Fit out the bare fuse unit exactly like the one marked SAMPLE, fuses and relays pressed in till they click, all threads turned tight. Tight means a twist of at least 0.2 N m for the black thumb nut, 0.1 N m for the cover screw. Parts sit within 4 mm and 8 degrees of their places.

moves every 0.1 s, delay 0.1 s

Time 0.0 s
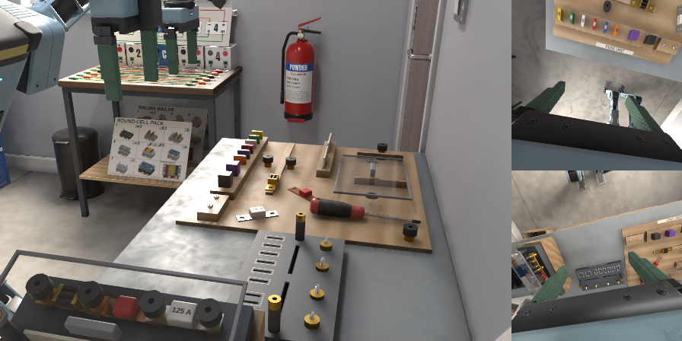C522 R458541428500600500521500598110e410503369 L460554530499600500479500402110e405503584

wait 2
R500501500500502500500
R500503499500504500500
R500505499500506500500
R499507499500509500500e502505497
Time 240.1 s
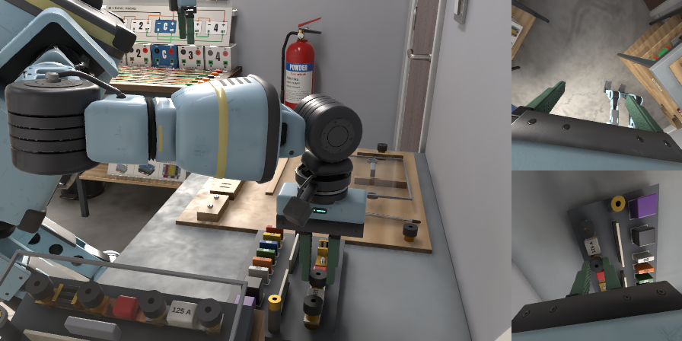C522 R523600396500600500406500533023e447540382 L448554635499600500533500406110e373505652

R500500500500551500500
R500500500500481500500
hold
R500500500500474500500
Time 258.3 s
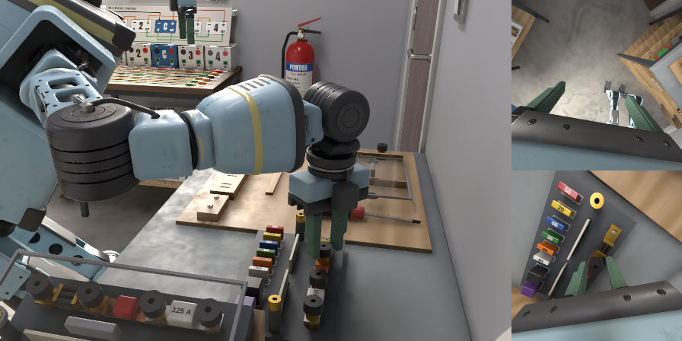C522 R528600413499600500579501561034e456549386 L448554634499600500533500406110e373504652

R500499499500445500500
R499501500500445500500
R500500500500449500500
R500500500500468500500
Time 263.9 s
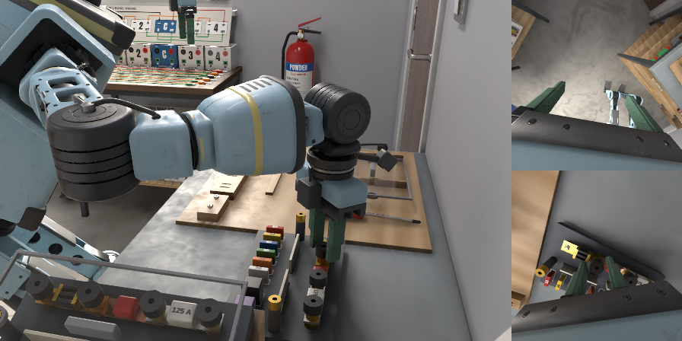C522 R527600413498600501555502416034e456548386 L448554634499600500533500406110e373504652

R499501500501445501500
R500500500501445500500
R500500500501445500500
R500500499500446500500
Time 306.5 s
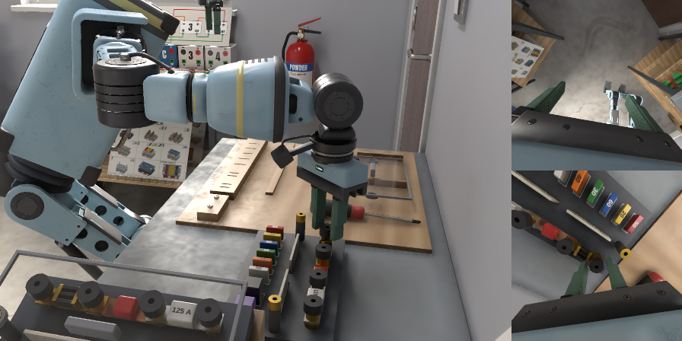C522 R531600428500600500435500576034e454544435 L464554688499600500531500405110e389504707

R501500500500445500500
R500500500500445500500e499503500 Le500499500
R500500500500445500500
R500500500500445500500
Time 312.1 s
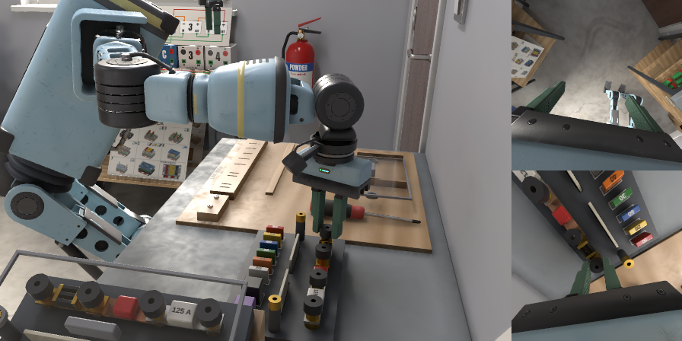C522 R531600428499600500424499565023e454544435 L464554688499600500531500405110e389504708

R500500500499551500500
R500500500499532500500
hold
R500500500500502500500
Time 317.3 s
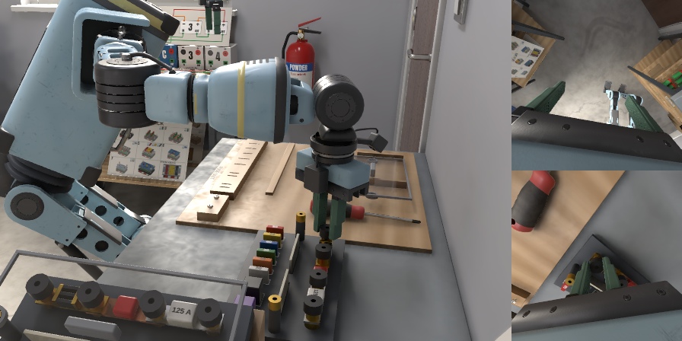C522 R531600428499600500557500418023e454544435 L464554688499600500531500405110e389504707

R500499500499555499500e499503500 Le500500501
R500500500500555499500
R500499500500555499500
R500499500499555500500
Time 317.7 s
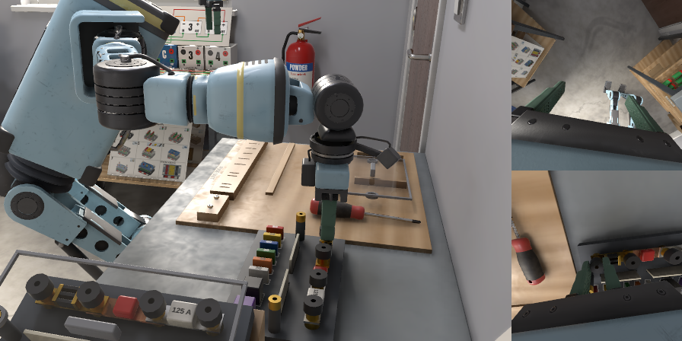C522 R531600428500600500478500402023e454544435 L464554688499600500531500405110e389504708

R500499500499555500500
R500499500499555500500
R500499500500555500500
R500499500499555500500
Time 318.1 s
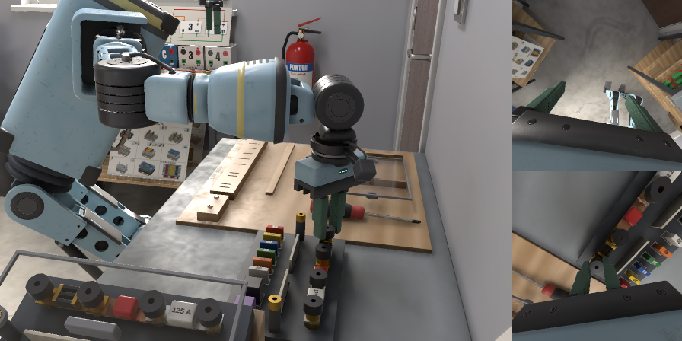C522 R531600428499600500414499449023e454544435 L464554688499600500531500405110e389504708

R500499500499555500500
R500499500499555499500e500502499
R500499500499555499500
R500499500500555500500
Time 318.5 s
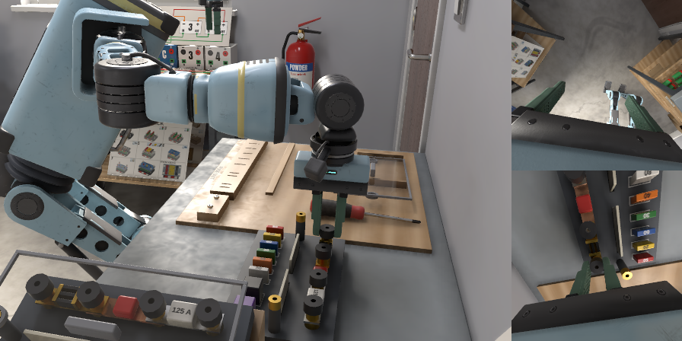C522 R531600428499600499404499529023e454544435 L464554688499600500531500405110e389505708

R500499500500555500500
R500499500499555499500
R500499500499551499500
R500499500500532500500
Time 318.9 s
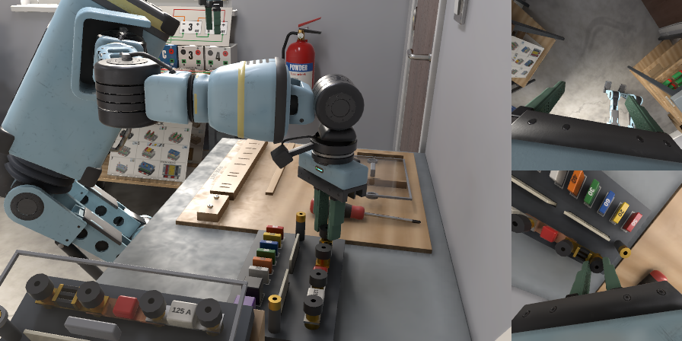C522 R531600428499600499455500589023e454544435 L464554688499600500531500405110e389505707

R500499500500512500500
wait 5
R500498500
hold
hold
R500498500500477500511
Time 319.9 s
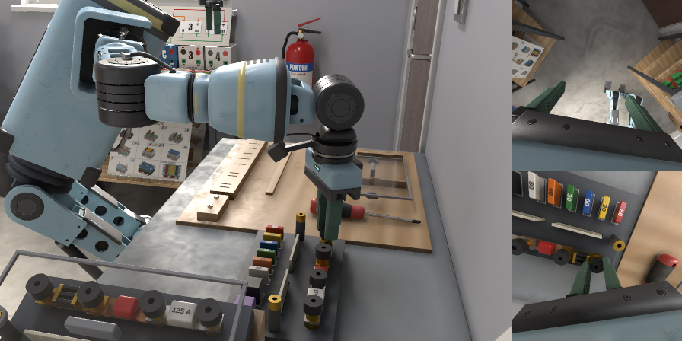C522 R531600428499600500473500596023e454543435 L464554688499600500531500405110e389505708

R500498500501454500500
R500499500501445500500
R500500500500445500500
R500501500500445501500
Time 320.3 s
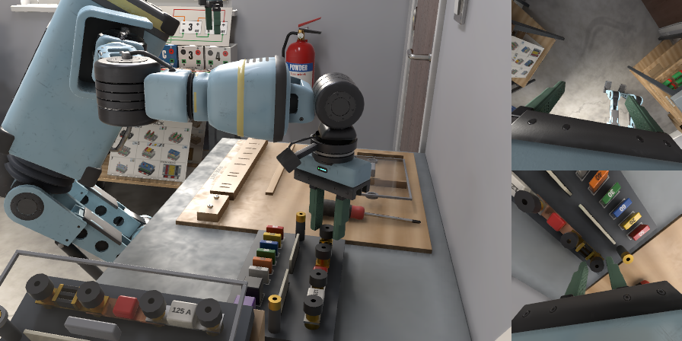C522 R531600428499600500421499561034e454543435 L464554688499600500531500405110e389505708

R500500500500445501500
R500500500501445500500
R500500500501445500500
R500500500500445500500e500502499
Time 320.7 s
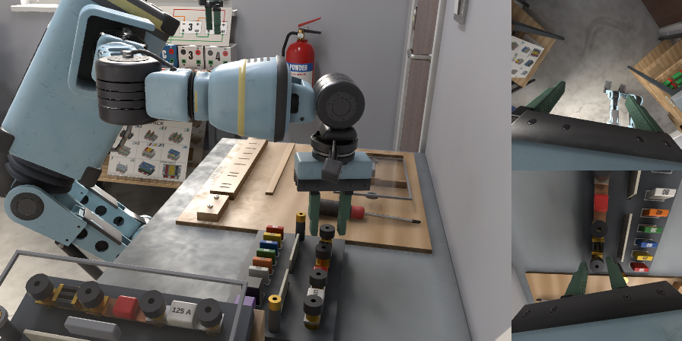C522 R531600428499600500401499483034e454543435 L464554688499600500531500405110e389505708

R500500500500444500500
R500500500501444501500
R499500500501445501500
R500500500500445500500
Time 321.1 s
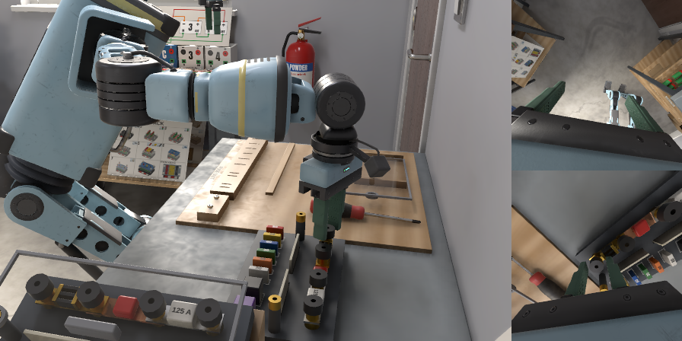C522 R531600428498600500446499416034e454543435 L464554688499600500531500405110e389505707

R500500500500445500500
R500500500501445500500
R500500500501445500500e500503500 Le500500501
R500500500500445500500
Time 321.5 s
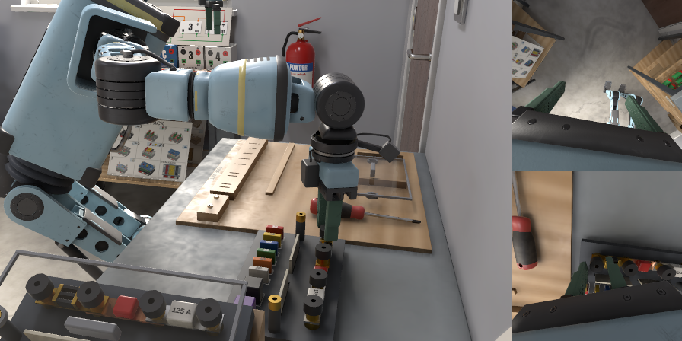C522 R531600428499600500525500403034e454543435 L464554688499600500531500405110e389505707

R501500501500445500500
R499501499500445501500
R500500499501445501500
R500500500501445501500
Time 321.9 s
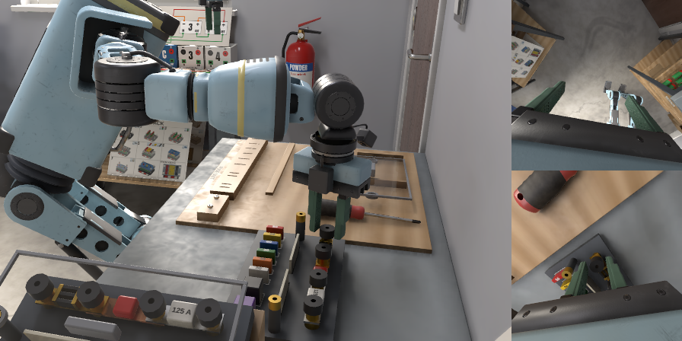C522 R531600428499600499588500453034e454543435 L464554688499600500531500405110e389505708

R500500501501444501500
R500500500501444500500
R500500500500449500500
R500500500500468500500
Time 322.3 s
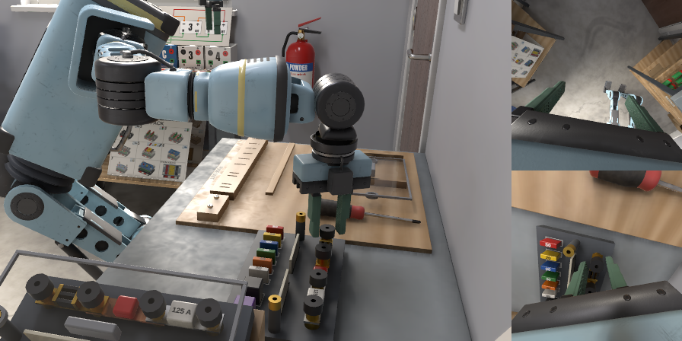C522 R531600428499600500594501533034e454543435 L464554688499600500531500405110e389505708

hold
R500500500500498500500
hold
hold
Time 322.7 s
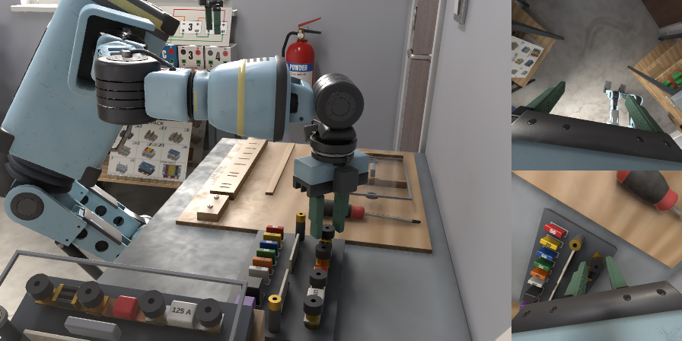C522 R531600428499600499586501551034e454543435 L464554688499600500531500405110e389505708

hold
hold
hold
R500501500
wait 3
R500500500500523500487e500503499
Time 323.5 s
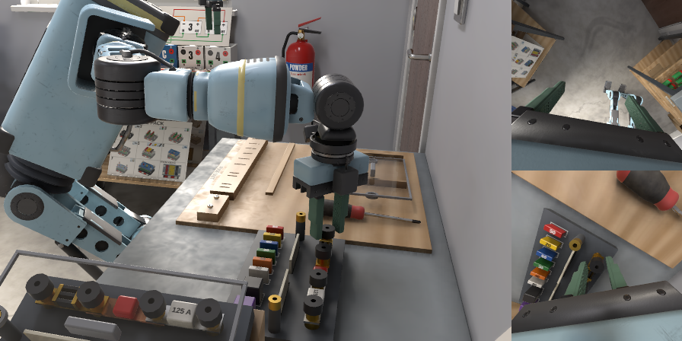C522 R531600428499600499586501550034e454543435 L464554688499600500531500405110e389505708

R500500500500546500500
R500500500500555499500
R500500499499555499500
R500500499499555500500
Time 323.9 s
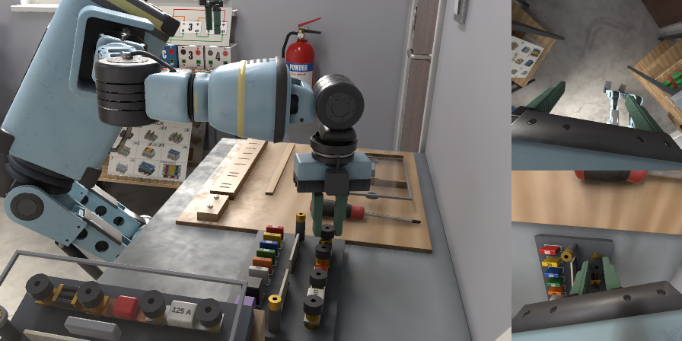C522 R531600428499600500600501498023e454543435 L464554688499600500531500405110e389505708

R500500499499556500500
R500499500499556499500
R500499500499555499500e500502499
R500499500499555499500
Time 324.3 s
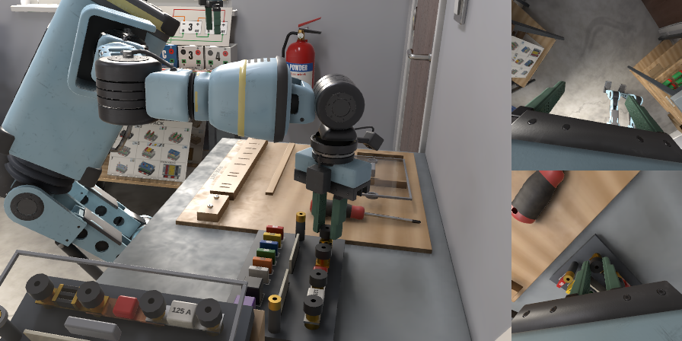C522 R531600428499600499566500425023e454543435 L464554688499600500531500405110e389505708

R500499500499555499500
R500499500499555499500
R500499500499555499500
R500499500499555499500
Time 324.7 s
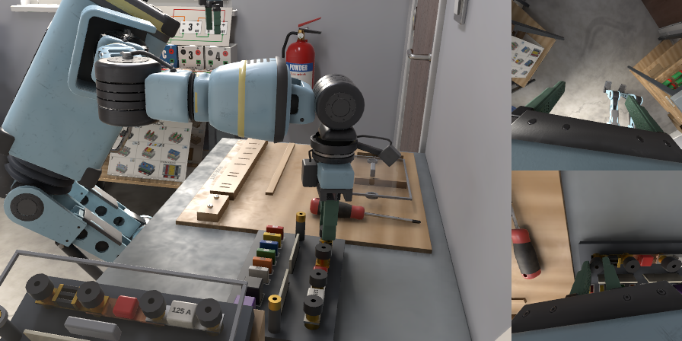C522 R531600428499600499490499400023e454543435 L464554688499600500531500405110e389505708

R500499500499556499500
R500499500499556499500
R500499500499555500500e500503500 Le500500501
R500499500499555500500
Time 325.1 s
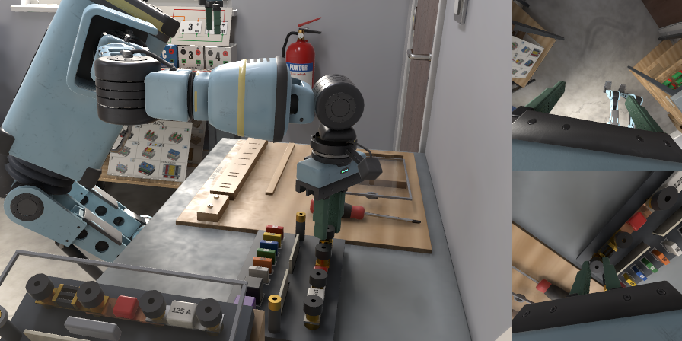C522 R531601428499600499420499440023e454543435 L464554688499600500531500405110e389505708

R500499500499553499500
R499500501500483500500
hold
R500500500
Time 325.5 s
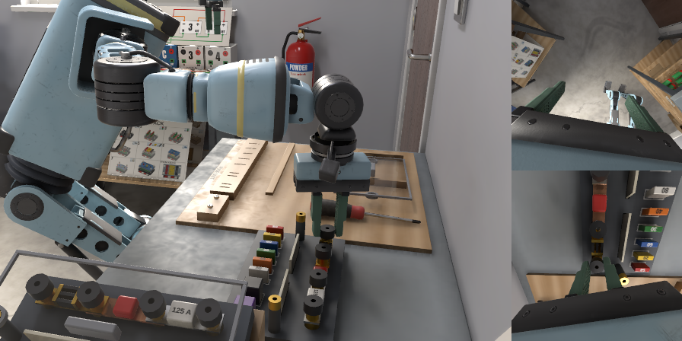C522 R531600428500600499401499485024e454543435 L464554688499600500531500405110e389505708

hold
hold
R500500500500505501490
R500500500500510500490
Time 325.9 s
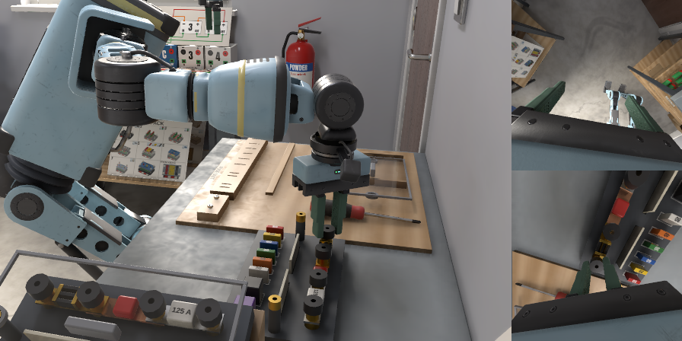C522 R531600428499600499407499463023e454543435 L464554688499600500531500405110e389505708

R500500500500512500490
R500500500500511500500
R500500500500508500500
hold
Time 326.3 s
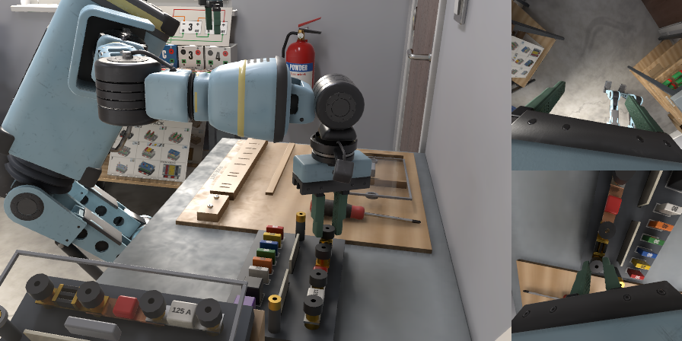C522 R531600428499600500403499476022e454543435 L464554688499600500531500405110e389505708

hold
R500500500500502500512
hold
hold
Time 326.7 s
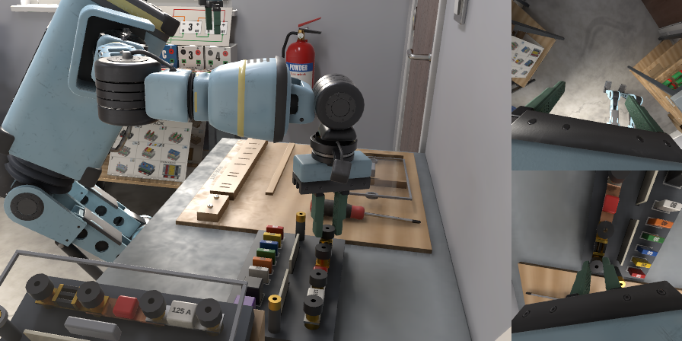C522 R531600428499600500402499479028e454543435 L464554688499600500531500405110e389505708

hold
R500498500
R500485500
R501472503
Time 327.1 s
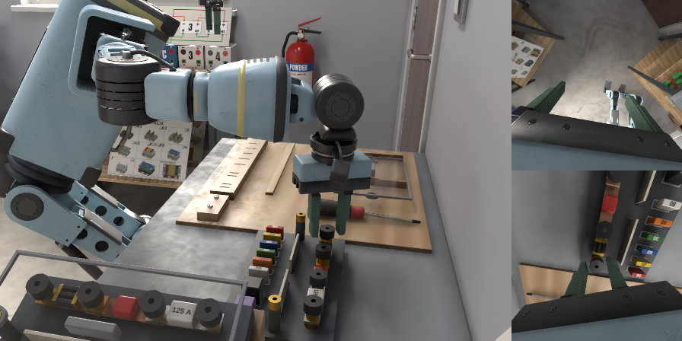C522 R531600428499600500402499480034e454543435 L464554688499600500531500405110e389505708

R505470518500503500500
R510477536500506500500
R513489547500508500500
R514498551500508500500
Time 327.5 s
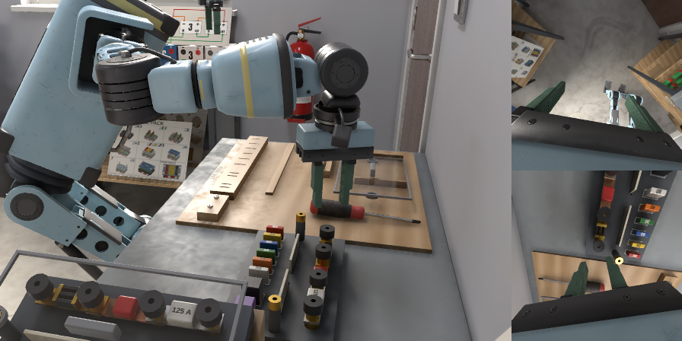C522 R533589435499600500401499484034e456543435 L464554688499600500531500405110e389505708

R514504553500508500500
R515506553500508500500
R517506552500508500500
R519506550500508500500
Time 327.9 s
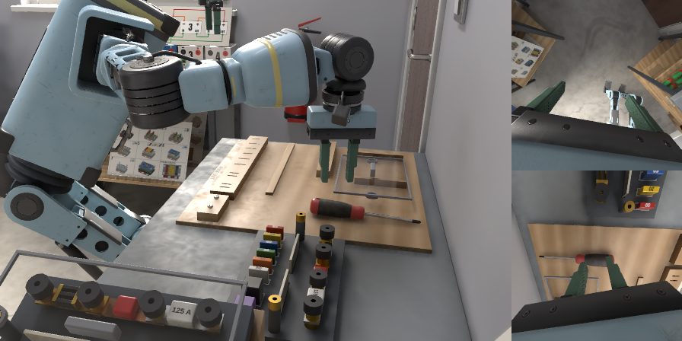C522 R539589458499600499400499496034e465545439 L464554688499600500531500405110e389505708

R522507549500508500500e532505518
R525507548501508500500
R528505547501508499500
R529506544500507500500
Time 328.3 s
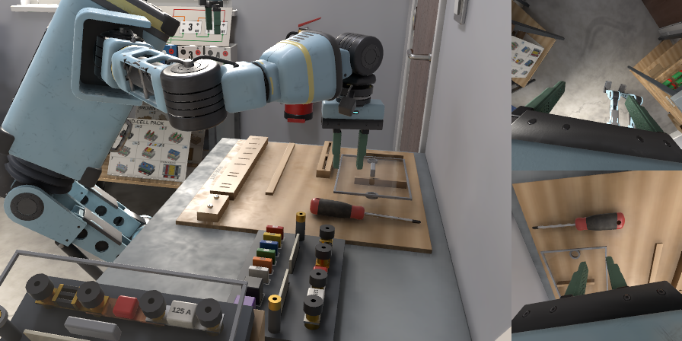C522 R548592480499600499400499509034e479548447 L464554688499600500531500405110e389505708

R529505538500507500500
R528505532500506499500
R522504524500505499500
R515503516
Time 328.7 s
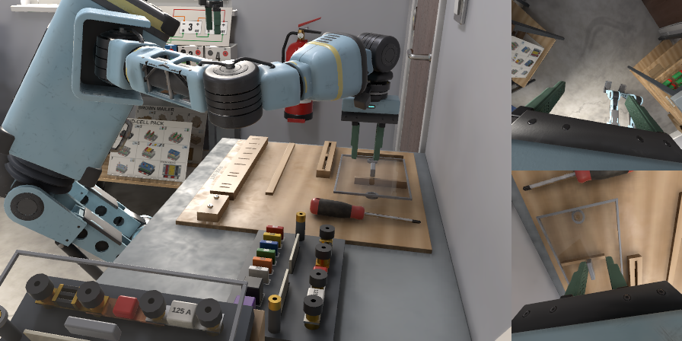C522 R560594497499600500402499519034e493551460 L464554688499600500531500405110e389505708

R508501508500501500500
R503500502
hold
hold
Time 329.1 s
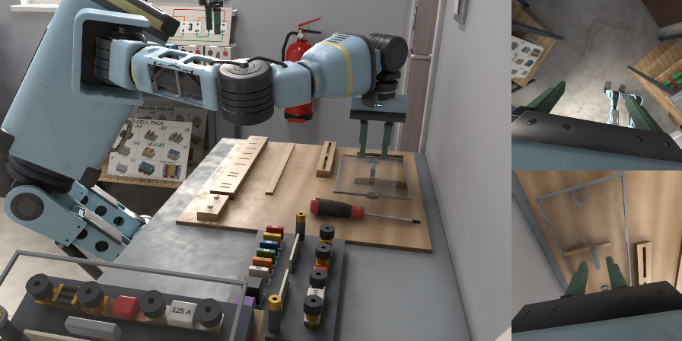C522 R564595502499600499402499522034e497551466 L464554688499600500531500405110e389505708

hold
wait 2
R501513501500500499500
R502525502
R502525501
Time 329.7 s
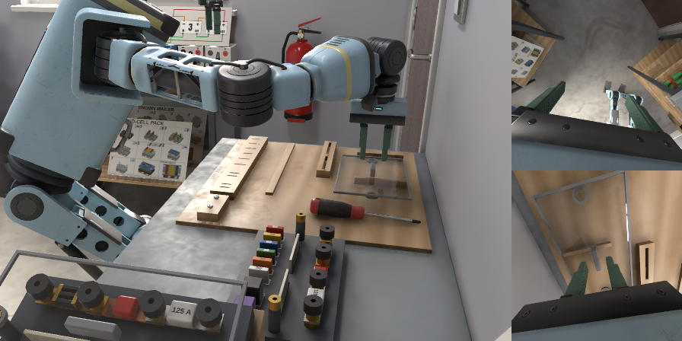C522 R564599502500600499402500522034e497552465 L464554688499600500531500405110e389505708

R501517501
R500509501
hold
hold
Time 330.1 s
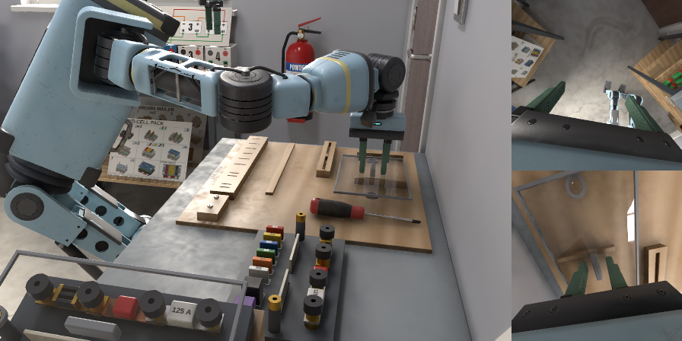C522 R565605502500600499402500522034e497555466 L464554688499600500531500405110e389506708

hold
R500500500501500500466
hold
hold
hold
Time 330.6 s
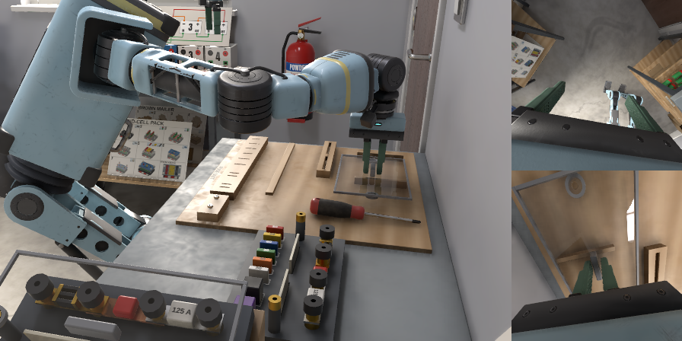C522 R565605502500600500402500522010e497555465 L464554688499600500531500405110e389505708

hold
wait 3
R500484500
R500468498
R496459489e496482493
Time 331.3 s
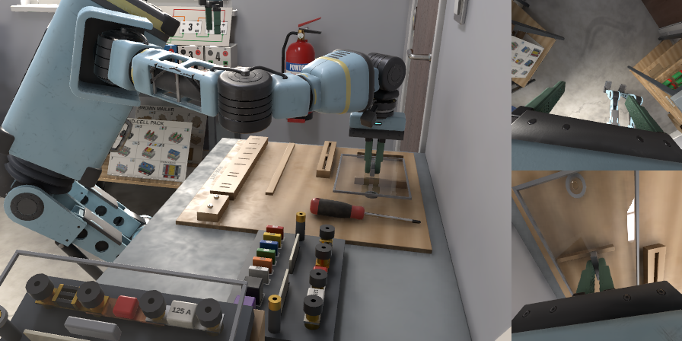C522 R565603502500600500402500522009e497554465 L464554688499600500531500405110e389506708

R490461477
R485471464
R482484454501500500500
R481492449
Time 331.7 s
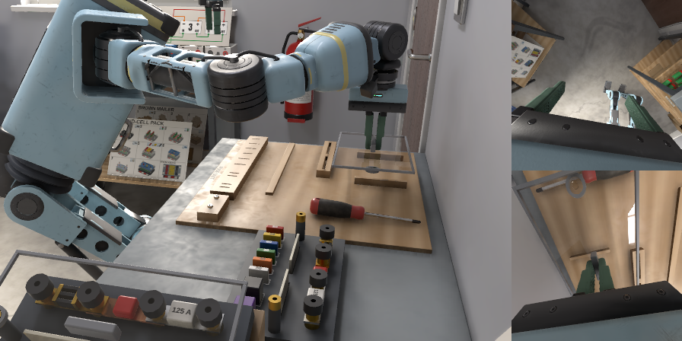C522 R561588493500600500402500521009e493548460 L464554688499600500531500405110e389505708

R480495448501500500500
R480495449
R480495449
R480496449501500500500
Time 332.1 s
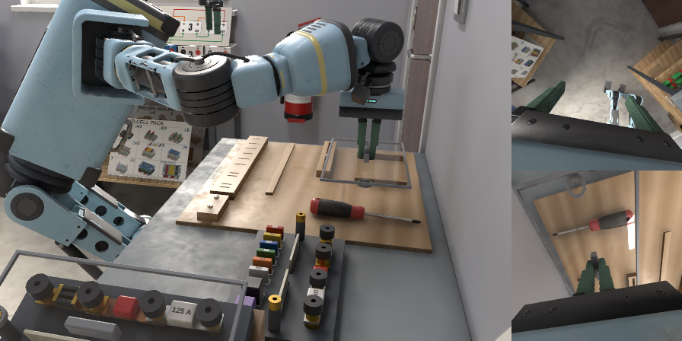C522 R553585470501600502402500521009e480546448 L464554688499600500531500405110e389505708

R479497449
R478496449
R477496450501501500500
R475496452
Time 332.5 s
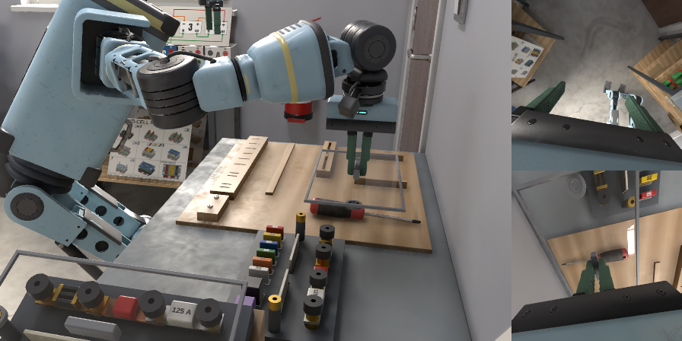C522 R544583448501600503402500521009e468545440 L464554688499600500531500405110e389505708

R473496452
R471496454500500499500
R468496456501500499500
R464497458e474498491
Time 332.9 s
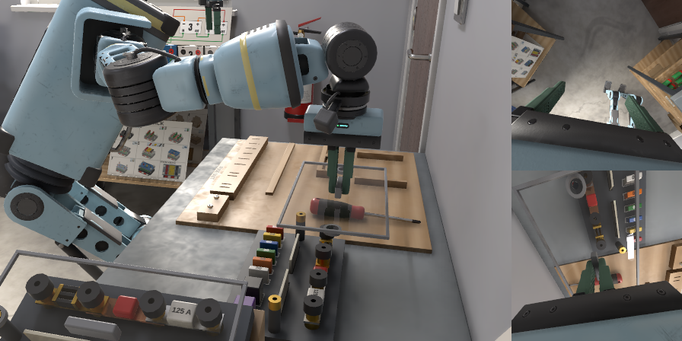C522 R533582427502600504402501522009e457543436 L464554688499600500531500405110e389505708

R463500462
R467509468
R474517475
R486520486501500500500
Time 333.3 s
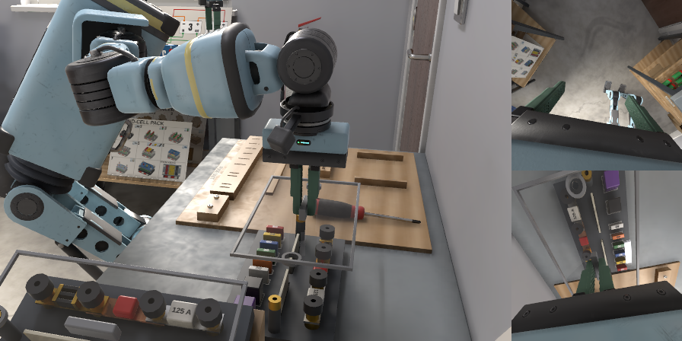C522 R518583410502600505402501522009e445541433 L464554688499600500531500405110e389505708

R496519496
R500511500
hold
hold
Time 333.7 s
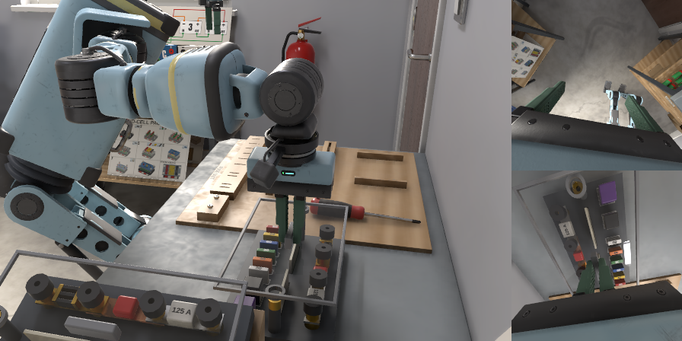C522 R515591406502600506402501522009e442541432 L464554688499600500531500405110e389505708

hold
R500500500
hold
hold
hold
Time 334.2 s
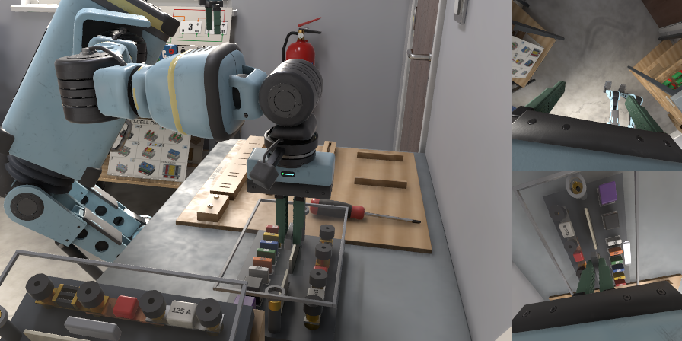C522 R515591406502600506402501522009e442541432 L464554688499600500531500405110e389505708

hold
R500500501
R500501501501500501500
R500503501
R500504501
R500505501
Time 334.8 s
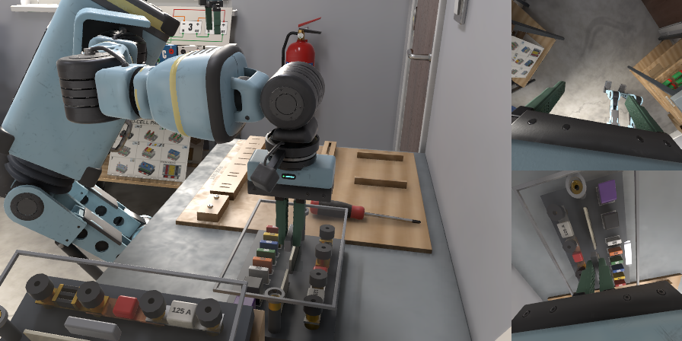C522 R515592407501600507402500522009e442541432 L464554688499600500531500405110e389505708

R500505500
R500505500
R500504500
hold
